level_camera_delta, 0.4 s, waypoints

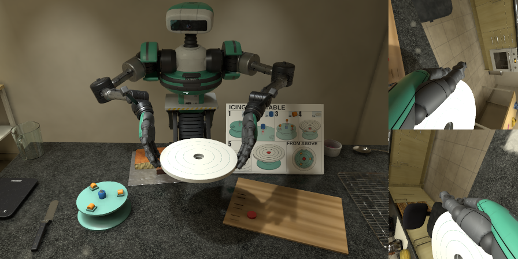R -88 474 808, 83 4 -55, -41 70 -58, 26, tips 69 87 87, 31 123 115, 5 134 119, -21 126 114, -45 107 99. L 108 477 808, -86 3 -51, -38 -70 60, 27, tips 68 -87 86, 31 -125 114, 6 -134 119, -21 -127 113, -45 -106 98. Base. Camera 787, 0 48 88, 100 0 0

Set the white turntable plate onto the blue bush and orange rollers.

R500500501500500499500t500501500i500502497m500500500r500499500l501498502 L498499501500499500501t500500500i501497496m500500500r502504502l501500502 B499484500
